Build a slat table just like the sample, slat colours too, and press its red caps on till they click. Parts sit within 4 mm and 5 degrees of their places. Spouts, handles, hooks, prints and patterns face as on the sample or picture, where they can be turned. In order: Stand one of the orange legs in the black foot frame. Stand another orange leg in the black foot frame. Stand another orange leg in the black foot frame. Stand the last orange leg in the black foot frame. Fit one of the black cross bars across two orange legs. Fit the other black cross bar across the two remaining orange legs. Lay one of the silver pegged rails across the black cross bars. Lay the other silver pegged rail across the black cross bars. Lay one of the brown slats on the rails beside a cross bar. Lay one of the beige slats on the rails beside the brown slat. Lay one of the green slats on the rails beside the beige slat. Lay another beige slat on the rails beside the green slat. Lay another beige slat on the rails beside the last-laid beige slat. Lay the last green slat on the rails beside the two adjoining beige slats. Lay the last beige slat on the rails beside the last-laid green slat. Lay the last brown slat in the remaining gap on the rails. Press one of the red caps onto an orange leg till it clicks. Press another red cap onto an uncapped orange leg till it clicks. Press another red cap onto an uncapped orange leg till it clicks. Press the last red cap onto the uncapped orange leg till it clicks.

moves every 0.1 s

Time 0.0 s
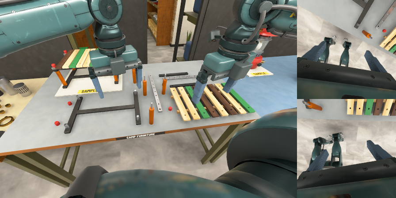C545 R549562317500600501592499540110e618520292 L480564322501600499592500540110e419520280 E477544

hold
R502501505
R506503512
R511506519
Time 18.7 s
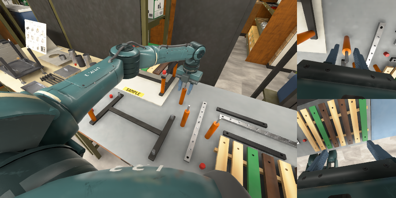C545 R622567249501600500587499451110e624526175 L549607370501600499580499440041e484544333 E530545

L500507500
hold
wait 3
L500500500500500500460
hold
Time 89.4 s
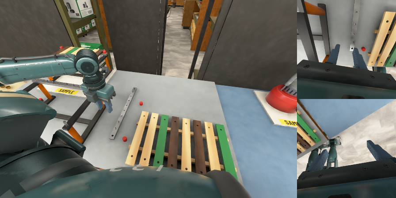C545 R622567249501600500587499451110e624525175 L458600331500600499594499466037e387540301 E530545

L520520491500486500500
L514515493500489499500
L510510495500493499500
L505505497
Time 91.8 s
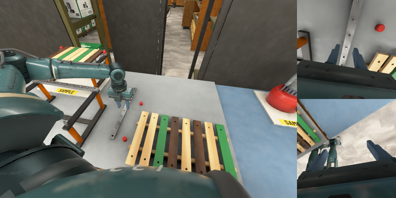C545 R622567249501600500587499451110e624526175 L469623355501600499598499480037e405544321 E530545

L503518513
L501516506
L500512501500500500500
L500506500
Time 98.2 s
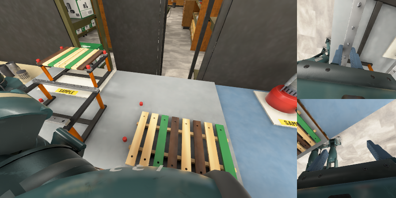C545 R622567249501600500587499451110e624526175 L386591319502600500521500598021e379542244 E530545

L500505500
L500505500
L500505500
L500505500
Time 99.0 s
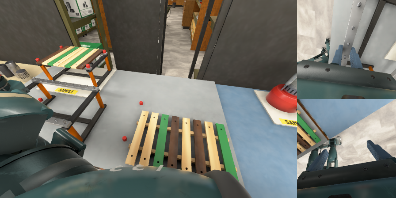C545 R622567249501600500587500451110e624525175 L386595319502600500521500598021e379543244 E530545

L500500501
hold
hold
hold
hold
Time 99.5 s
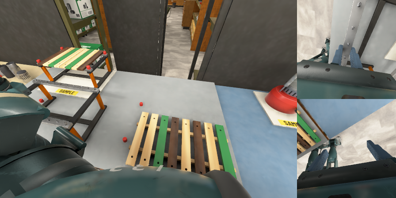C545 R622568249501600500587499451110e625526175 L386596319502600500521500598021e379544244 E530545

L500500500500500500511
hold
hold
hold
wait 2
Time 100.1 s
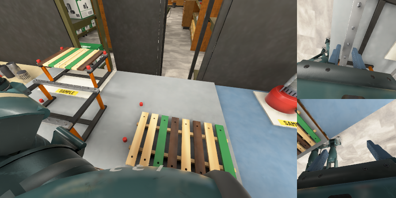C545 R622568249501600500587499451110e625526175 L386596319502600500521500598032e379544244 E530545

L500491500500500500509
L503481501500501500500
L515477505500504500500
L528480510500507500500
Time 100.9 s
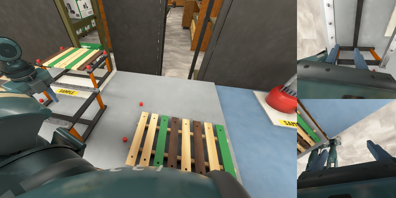C545 R622568249501600500587499451110e625526175 L411586327501600500542500591041e377541258 E530545

L551505511500513500500e502498540
L552505510500513499500e503497541
L552506508500513499500e506496543
L552507506500513500500e509498545
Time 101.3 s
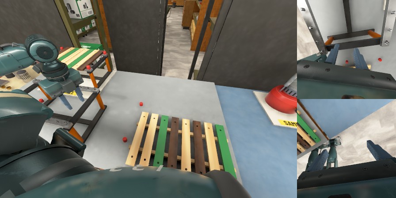C545 R622568249501600500587499451110e625526175 L433589330501600499558500581041e378540276 E530545

L553507504500513500500e513498547
L552507502500513499500e517498547
L553507500500514499500
L552507498500514499500
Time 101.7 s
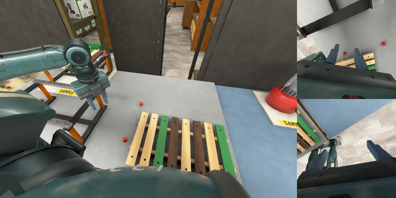C545 R622568249501600500587499451110e625526175 L456592331501600499574501568041e385539297 E530545

L552508496500514499500
L552507494500514500500
L551507491500514500500e539501544
L551507490500514499500e543499540
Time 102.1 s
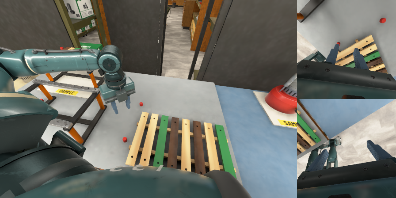C545 R622568249501600500587499451110e624526175 L478596328500600498586501551041e400540317 E530545

L551507488500514499500
L551507486500514499500
L549507484500513500500
L549507481500514500500
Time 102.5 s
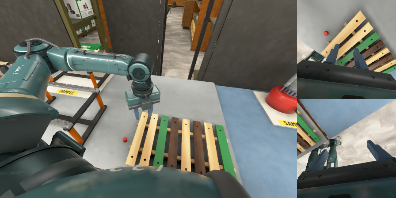C545 R622568249501600500587499451110e625526175 L499599321499600498595501532041e422541332 E530545

L548507480500514499500e554501519
L547507479500513499500e554502513
L546506477500513499500e555504509
L546507475500513499500
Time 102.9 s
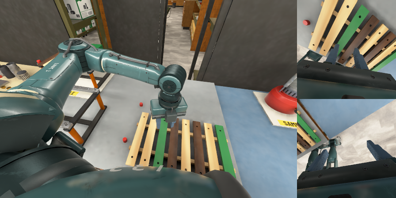C545 R622568249501600500587499451110e625526175 L520602312500600498599501512041e446542339 E530545

L544508473500513500500
L544505472500513500500
L542506471500513500500
L540506471500512499500
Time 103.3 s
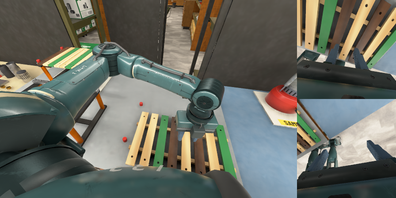C545 R622568249501600500587499451110e624526175 L538604300499600499600501493041e470545337 E530545

L535506474500510499500
L530505477500509499500e534501488
L522504482500507500500
L515502487500505500500
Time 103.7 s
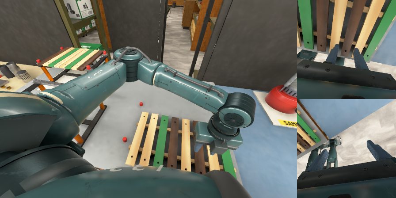C545 R622568249501600500587499451110e624526175 L550607291499600499598501481041e486546332 E530545

L508501493
hold
hold
hold
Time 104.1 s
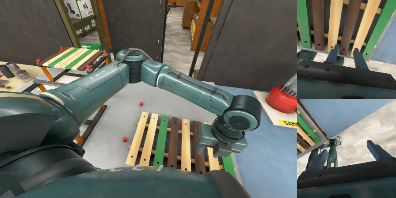C545 R622568249501600500587499451110e625526175 L551607290499600499598501480041e488547331 E530545

L501506506
L502513512
L504519518
L505521522
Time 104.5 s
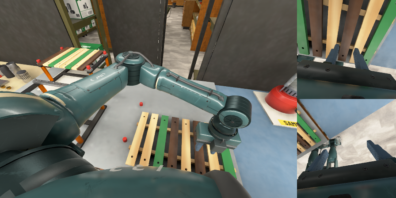C545 R622568249501600500587499451110e625526175 L553613295499600499598501480041e487549331 E530545

L504522522
L504522520
L503520514
L502517508
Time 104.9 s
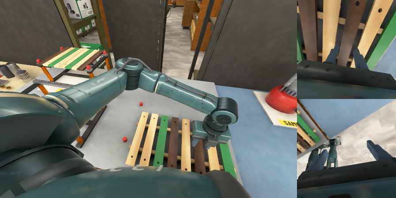C545 R622568249501600500587499451110e624526175 L554622303499600499598500480041e485554331 E530545

L500514503
L500511501
L500505500
hold
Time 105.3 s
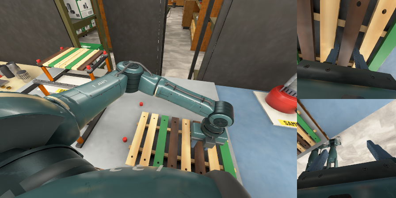C545 R622568249501600500587499451110e624526175 L554625303499600499598500480041e485556331 E530545

hold
L500500500
L500500500500500500460
hold
hold
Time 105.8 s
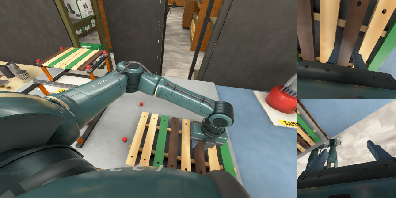C545 R622568249501600500587499451110e624526175 L554625303499600499598500480034e485556331 E530545

hold
hold
hold
L500490500
L498480501e498486504
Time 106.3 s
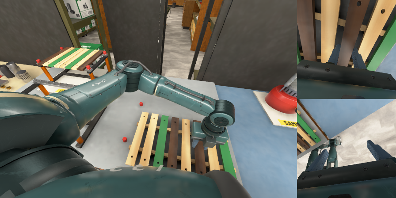C545 R622568249501600500587499451110e624526175 L554622303499600499598500480034e485556331 E530545

L486474504
L472474507
L460478510
L453483512500500500500
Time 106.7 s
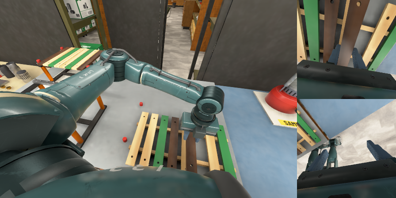C545 R622568249501600500587499451110e625526175 L541612306500600499598500480034e474549336 E530545

L449486513
L448486513e447487507
L449486513
L449485513
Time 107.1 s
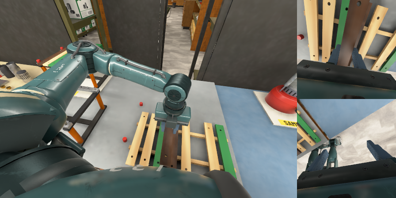C545 R622568249501600500587500451110e624526175 L518606312500600499598499480034e451544339 E530545

L449485513
L449486513
L448486513
L448486513
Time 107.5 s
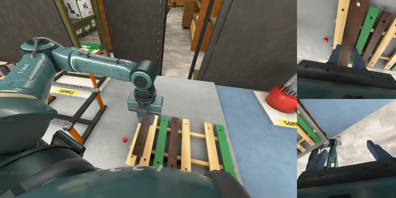C545 R622568249501600500587500451110e625526175 L496600317501600499598499480034e425541333 E530545

L449486513501500501500e444491472
L449485513
L449485513
L449486512
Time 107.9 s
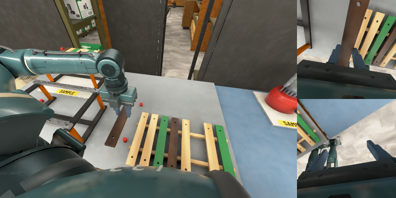C545 R622569249501600500587499451110e625527175 L474594323501600500598499479034e402539318 E530545

L449486512
L449486512
L448486513e471505454
L449486513e477507456
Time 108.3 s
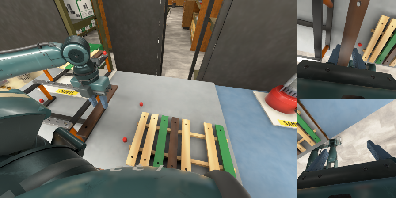C545 R622568249501600500587499451110e625526175 L452588328501600500598499479034e386539297 E530545

L449488513e483508459
L448491513e486508462
L447495513500500501500
L447498513
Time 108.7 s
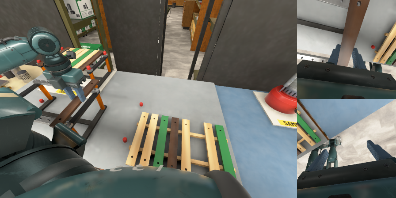C545 R622569249501600500587499451110e625526175 L433585333501600500598499479034e379543280 E530545

L447500513
L447501512
L447500513500500501500e498504486
L448500513
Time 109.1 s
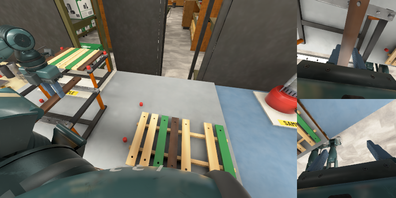C545 R622568249501600500587499451110e625526175 L407585339501600500598499479034e378544271 E530545

L448501513
L447500513
L447500513e500498502
L448501514e501500508
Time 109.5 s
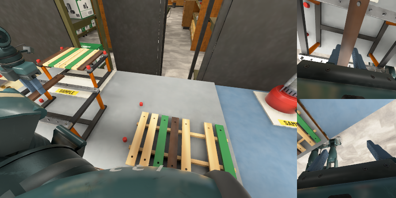C545 R622568249501600500587499451110e625526175 L384584344501600500598499479034e377542270 E530545

L448500514e501498512
L450500514500500500500e503498515
L455501512
L463502511
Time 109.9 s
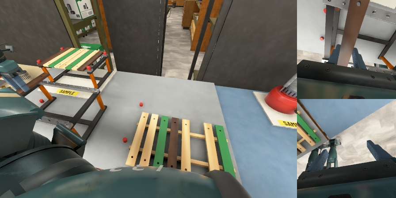C545 R622569249501600500587499451110e625527175 L363586349502600500598498480034e378543276 E530545

L476507507
L488510505
L496508503
hold
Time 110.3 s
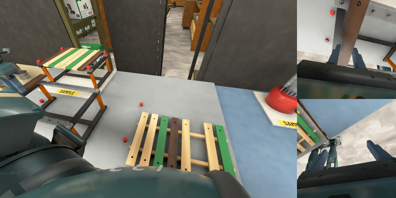C545 R622569249501600500587499451110e625527175 L358589351501600500598499479034e379542279 E530545

hold
hold
hold
L500501500
L501502500
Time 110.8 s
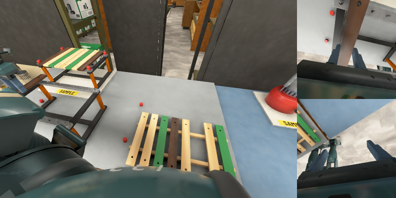C545 R622569249501600500587499451110e625527175 L358589351501600500598499479034e379542279 E530545

L501503500
L500505500
L500506500
L500506500
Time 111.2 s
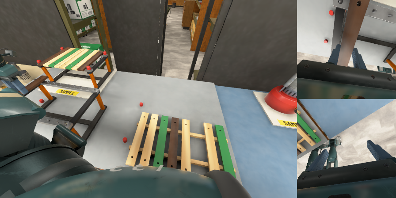C545 R622569249501600500587499451110e625527175 L358592351501600500598499479034e379542278 E530545

L500505500
L500504500
hold
hold
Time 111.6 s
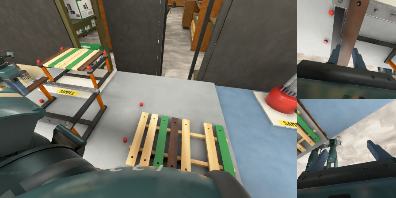C545 R622569249501600500587499451110e625527175 L358593351501600500598499480034e379543278 E530545

L500500500500500500510
L500500500500500500506
hold
hold
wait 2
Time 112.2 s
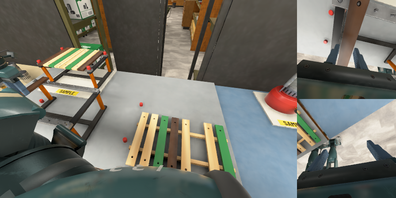C545 R622569249501600500587499451110e625527175 L358593351501600500598499480040e379543278 E530545

L500490500
L503481500
L519483501
L537490503
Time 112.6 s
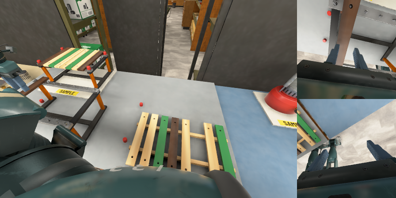C545 R622569249501600500587499451110e625527175 L364587351501600500598499479040e379542278 E530545

L548497503
L553502502e500505499
L555504500500500500500
L555504498
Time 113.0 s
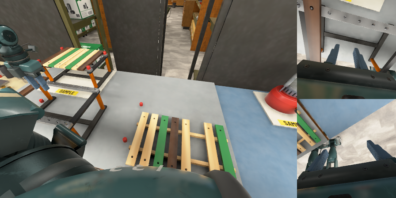C545 R622568249501600500587499451110e625526175 L387587352500600500598500479040e379543277 E530545

L555505496
L556505494
L555505492
L554504491e503502511
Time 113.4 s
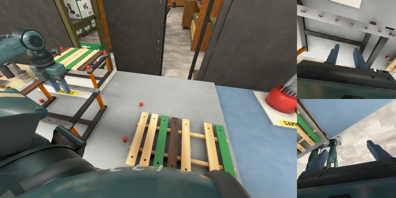C545 R622568249501600500587499451110e625526175 L410589349500600500598500479040e379542280 E530545

L554504489
L554504487500500500500
L553505484
L553505482
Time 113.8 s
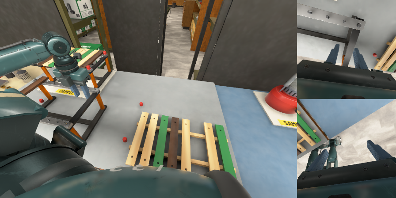C545 R622568249501600500587499451110e624526175 L434591342500600500598500479040e381541287 E530545

L551505480
L550506479
L550508477
L549510475
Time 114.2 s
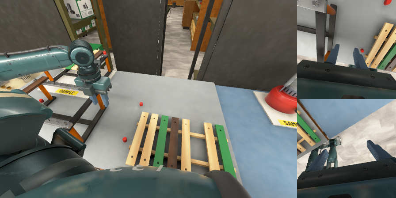C545 R622568249501600500587499451110e624526175 L455594333499600499598501479040e386540299 E530545

L548511474
L547512472500500499500
Re500500501 L546512470e532498537
L543511470
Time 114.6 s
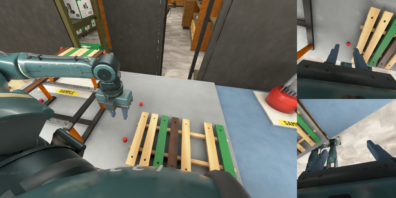C545 R622568249501600500587499451110e625526175 L475599320499600499598501479040e398540315 E530545

L538510472
L532509474499500499500
L524507481
L517505486
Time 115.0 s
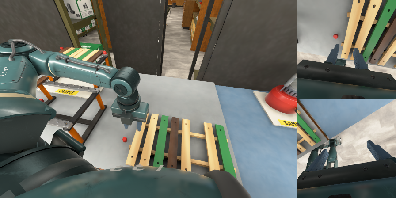C545 R622568249501600500587499451110e624526175 L487603311499600499598500479040e413540327 E530545

L509502493
hold
L500500500
hold
L500501500
